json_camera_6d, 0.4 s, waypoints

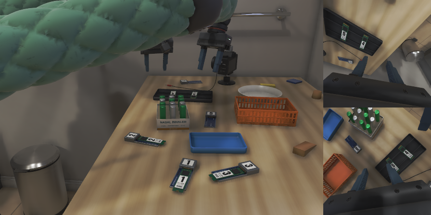R 166 -143 964, -21 97 11, -73 -24 64, 53. L -21 -149 987, -2 71 70, -99 8 -11, 53. Base. Camera 359, -2 -93 -37
{"right": {"position": [0.166, -0.143, 0.964], "rotation": [-0.645, -0.051, -0.763, -0.734, -0.236, 0.637], "gripper": 0.053}, "left": {"position": [-0.021, -0.149, 0.987], "rotation": [0.133, 0.701, -0.701, -0.991, 0.077, -0.111], "gripper": 0.053}, "base": [0.000, 0.000, 0.000]}

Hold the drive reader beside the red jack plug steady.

{"right": {"position": [0.142, -0.149, 0.983], "rotation": [-0.542, -0.045, -0.839, -0.819, -0.194, 0.539], "gripper": 0.032}, "left": {"position": [-0.057, -0.174, 1.049], "rotation": [0.655, 0.377, -0.655, -0.754, 0.265, -0.601], "gripper": 0.053}, "base": [0.000, 0.000, 0.001]}
